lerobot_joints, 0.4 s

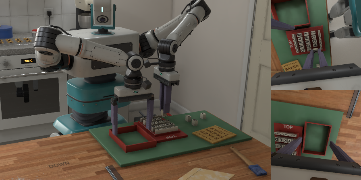R joints 119 26 -115 105 -67 73 81, 422 -92 63, 0 0 -100, -18 -98 0, 128. L joints 133 27 -124 116 -59 66 151, 371 107 83, 0 0 -100, -98 19 0, 20. Torso joints 365. Base. Camera 1555 -922 677, -76 57 -31, 59 81 2
{"right_j1.pos": 118.8, "right_j2.pos": 25.5, "right_j3.pos": -115.1, "right_j4.pos": 104.9, "right_j5.pos": -67.2, "right_j6.pos": 73.0, "right_j7.pos": 80.7, "right_grip.pos": 100, "left_j1.pos": 132.8, "left_j2.pos": 26.5, "left_j3.pos": -123.8, "left_j4.pos": 116.4, "left_j5.pos": -58.5, "left_j6.pos": 66.0, "left_j7.pos": 150.7, "left_grip.pos": 15, "t1.pos": 365.4, "forward.pos": 0.0, "left.pos": 0.0, "turn_left.pos": 0.0}

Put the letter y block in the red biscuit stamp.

{"right_j1.pos": 118.8, "right_j2.pos": 25.6, "right_j3.pos": -115.1, "right_j4.pos": 104.9, "right_j5.pos": -67.2, "right_j6.pos": 73.0, "right_j7.pos": 80.7, "right_grip.pos": 100, "left_j1.pos": 132.3, "left_j2.pos": 26.7, "left_j3.pos": -124.3, "left_j4.pos": 117.1, "left_j5.pos": -59.6, "left_j6.pos": 64.8, "left_j7.pos": 151.2, "left_grip.pos": 14, "t1.pos": 365.4, "forward.pos": 0.0, "left.pos": 0.0, "turn_left.pos": 0.0}
